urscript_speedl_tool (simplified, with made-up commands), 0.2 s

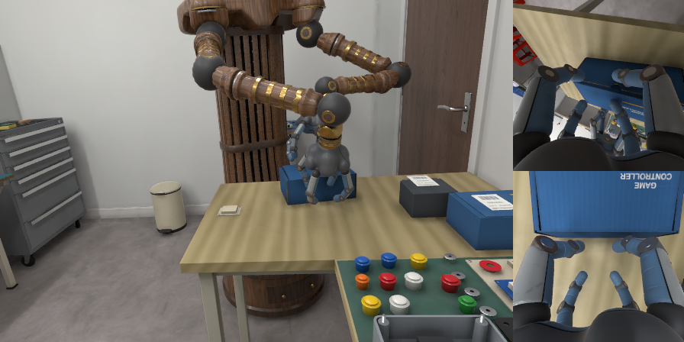R 173 376 933, -3 91 41, 76 29 -58, 76, tips 0 -48 179, 47 0 179, 0 48 179, -48 0 179. L 142 331 1139, -39 83 -41, 59 56 57, 76, tips 0 48 179, 47 0 179, 0 -48 179, -45 1 178. Base. Camera 440, -2 31 95, 100 8 0

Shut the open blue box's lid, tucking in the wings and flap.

right: speedl(in_tool([0.000, 0.000, 0.000, 0.00, 0.00, 0.00]), a=5)
right: rq_move(156)
right: set_thumb([0.000, 0.000, 0.000])
right: set_index([0.000, 0.000, 0.000])
right: set_middle([0.000, 0.000, 0.000])
right: set_ring([0.000, 0.000, 0.000])
left: speedl(in_tool([0.002, 0.014, 0.021, -0.08, 0.09, -0.06]), a=5)
left: rq_move(156)
left: set_thumb([0.000, 0.000, 0.000])
left: set_index([0.000, 0.000, 0.000])
left: set_middle([0.000, 0.000, 0.000])
left: set_ring([-0.005, -0.004, 0.002])
set_base([0.000, 0.000, 0.00])
